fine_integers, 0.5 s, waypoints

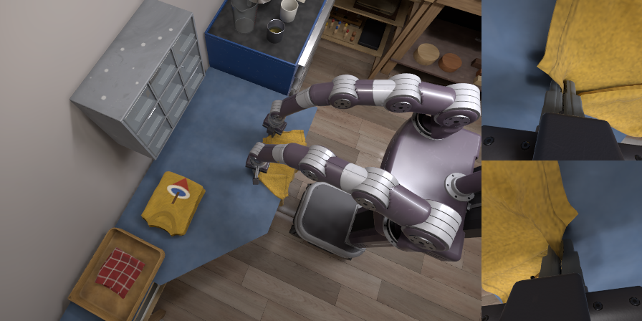R 554 -103 796, 1 0 -100, 99 -11 1, 6. L 549 96 794, 0 0 -100, -99 -10 0, 6. Base. Camera 467 451 1957, 14 -30 -94, -91 -42 0
55445,-10259,79622,23387,20888,110,645,54901,9578,79427,-23314,21039,69,590,0,0,0

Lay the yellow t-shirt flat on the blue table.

55714,-10258,79450,23400,20898,83,560,55208,9582,79239,-23326,21053,95,306,10870,-1,0
